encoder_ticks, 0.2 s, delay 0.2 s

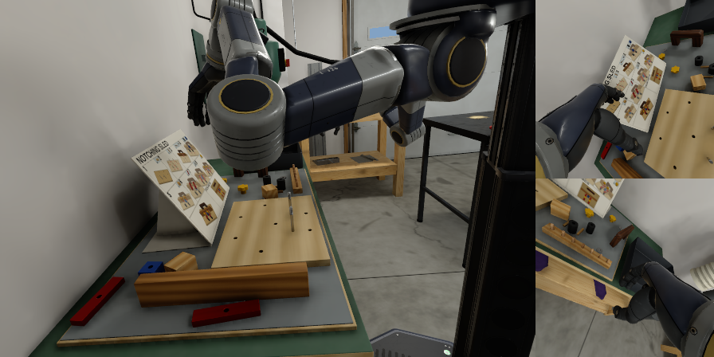R joints 83 45 -37 93 61 -99 -39, 399 -484 173, 2 0 -100, 96 29 2, 41, tips 15 18 124, 24 73 126, 6 76 125, -10 40 66, -21 39 60. L joints 40 84 -55 98 68 -94 28, 522 148 336, 0 0 -100, -94 34 0, 96, tips 15 12 123, 21 -106 124, 4 -106 125, -13 -107 122, -28 -104 102. Torso joints 632. Base. Camera 131 722 417, 41 -85 -33, -91 -40 -11
2995,2555,1623,3108,2739,922,1599,41,15,18,124,24,73,126,6,76,125,-10,40,66,-21,39,60,2505,3003,1423,3166,2819,982,2371,96,15,12,123,21,-106,124,4,-106,125,-13,-107,122,-28,-104,102,632,0,0,2048

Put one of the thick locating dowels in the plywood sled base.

2957,2489,1563,3171,2760,922,1554,24,15,27,124,24,65,126,7,65,125,-10,40,66,-21,39,60,2506,3002,1421,3167,2817,984,2371,96,15,12,123,21,-106,124,4,-106,125,-13,-107,122,-28,-104,102,633,0,0,2048
